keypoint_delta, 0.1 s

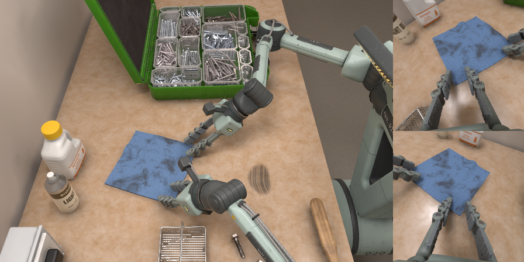R -51 795 622, -71 70 -10, -13 0 99, 33. L -105 795 468, -55 70 45, 63 0 78, 34. Camera 1669, -4 76 65, 100 5 0

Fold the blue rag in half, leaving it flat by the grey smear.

R499503499501502508503502492 L500503500497502491508502505
